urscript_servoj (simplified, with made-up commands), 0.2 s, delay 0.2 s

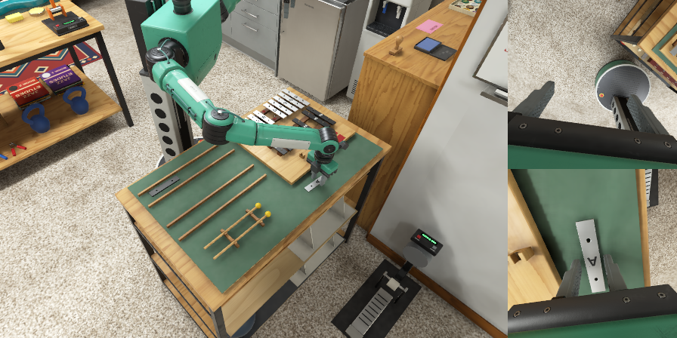R joints 87 37 -99 60 -87 80 -36, 747 -354 31, 0 0 -100, 85 -52 -1, 34. L joints 117 78 -85 122 -68 112 -132, 403 397 311, 0 0 -100, 0 -100 0, 110. Torso joints 606. Base. Camera 788 -1220 1054, -22 62 -76, 94 33 0
right: servoj([1.5193, 0.6501, -1.7206, 1.0442, -1.5110, 1.3923, -0.6338])
right: rq_move(176)
left: servoj([2.0337, 1.3683, -1.4912, 2.1293, -1.1868, 1.9629, -2.2988])
left: rq_move(0)
set_torso([0.606])
set_base([0.000, 0.000, 0.0000])

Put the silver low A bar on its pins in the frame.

right: servoj([1.5051, 0.6466, -1.7219, 1.0395, -1.5151, 1.3766, -0.6342])
set_base([0.000, 0.000, -0.0001])
